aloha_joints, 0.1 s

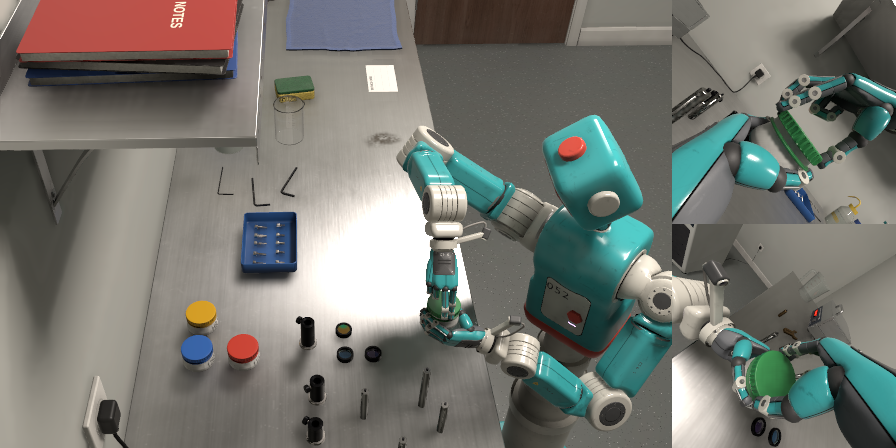R joints 150 53 -113 107 119 -64 14, 340 -109 162, -1 5 -100, 78 63 2, 48, tips 9 4 82, 15 62 84, 4 63 82, -6 29 37, -14 28 34. L joints 38 2 -39 113 43 -25 93, 341 -122 139, -16 -90 40, -98 18 0, 39, tips 10 -8 83, 14 -63 84, 3 -52 84, -9 -56 80, -19 -57 72. Torso joints 287. Camera 1072 306 1114, -54 -49 -69, -68 73 1
[0.658, 0.038, -0.681, 1.966, 0.752, -0.428, 1.629, 0.62, 0.010, -0.008, 0.083, 0.014, -0.063, 0.084, 0.003, -0.052, 0.084, -0.009, -0.056, 0.080, -0.019, -0.057, 0.072, 2.623, 0.919, -1.965, 1.864, 2.080, -1.114, 0.243, 0.76, 0.009, 0.004, 0.082, 0.015, 0.062, 0.084, 0.004, 0.063, 0.082, -0.006, 0.029, 0.037, -0.014, 0.028, 0.034, 0.287]

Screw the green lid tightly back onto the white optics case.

[0.658, 0.037, -0.680, 1.964, 0.751, -0.429, 1.629, 0.39, 0.012, -0.041, 0.075, 0.013, -0.045, 0.085, 0.004, -0.037, 0.079, -0.009, -0.052, 0.080, -0.019, -0.057, 0.072, 2.674, 0.861, -1.957, 1.989, 1.802, -1.213, 0.879, 0.53, 0.013, 0.026, 0.079, 0.015, 0.055, 0.085, 0.004, 0.047, 0.080, -0.007, 0.029, 0.037, -0.014, 0.028, 0.034, 0.287]
